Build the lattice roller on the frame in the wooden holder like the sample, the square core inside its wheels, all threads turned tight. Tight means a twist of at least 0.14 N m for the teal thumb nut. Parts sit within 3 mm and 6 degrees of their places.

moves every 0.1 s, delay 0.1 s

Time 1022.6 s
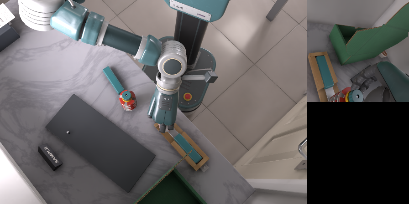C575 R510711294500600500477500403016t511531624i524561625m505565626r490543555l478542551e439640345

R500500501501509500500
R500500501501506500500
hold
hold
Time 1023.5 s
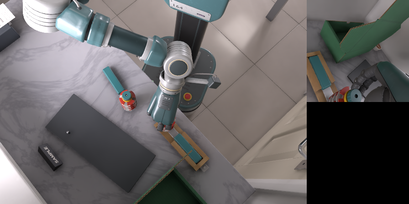C575 R509711294500600501466501406017t513530624i524563625m506562625r490543555l478542551e442639343

R502500500500513501500
R502500500500512501500
R502500500500510500500
hold
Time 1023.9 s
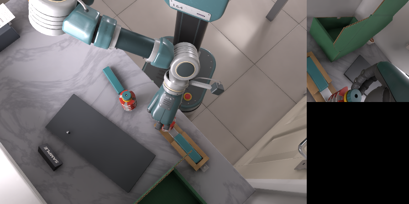C575 R509711294499600501453500412017t511531624i524563625m505563625r490543555l478542551e445639341

Ri497487495
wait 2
Rt508512497i498493498m500494498
R502499500500500500500t500501500i500500501m500500501
Rt501499500i500501500m500501500
R502500501500501500500t501499500i500502500m500502500
Rt502498499i500502499m500502499
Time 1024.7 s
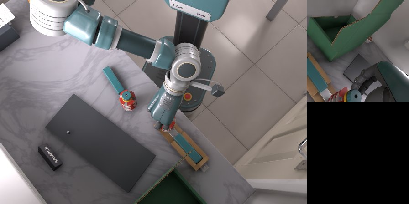C575 R509710294500600501451500413019t509529624i524564626m505563626r490543555l478542551e446638341

Rt502498500i500503500m500503500
Rt503494500i500506500m500506500r500498504l500499503
Rt503496501m501505500
Rt503498500i500502500m501503500r500498507l501498506
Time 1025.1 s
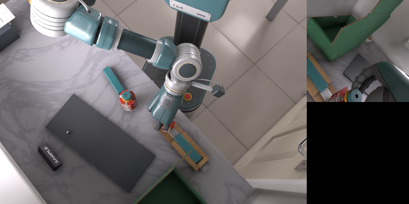C575 R510711294500600501451500413029t512524624i524569625m505569625r490542558l478541552e446638341

Rm501500500l500499503
R501498501t501498500i500502500m500502500l500500503
R501492500t501492500i500508500m500508500r500500502l500500502
R501486500500501500500t501486500i500513500m500513500r500500502
